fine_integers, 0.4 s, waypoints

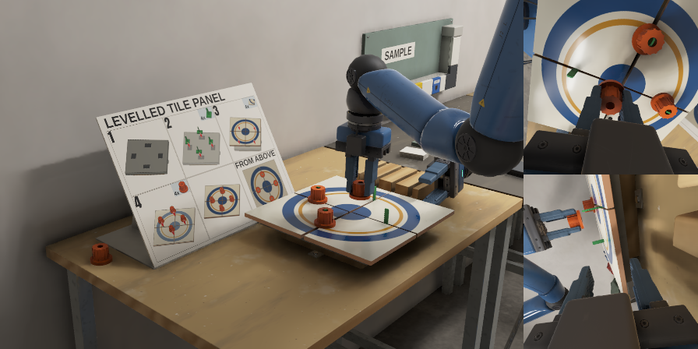R 402 -103 70, -1 98 -18, 0 -18 -98, 52. L 457 71 117, 0 1 -100, 98 20 0, 27. Base. Camera -206 1079 579, 64 -69 -34, -74 -68 0
40249,-10284,7039,-17556,-31,73,5246,45735,7123,11725,-19812,-24303,-128,2723,0,0,0

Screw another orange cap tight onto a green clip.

40254,-10305,7035,-17553,-39,59,5246,46938,-539,11568,-12044,-29026,31,44,8,4,-1
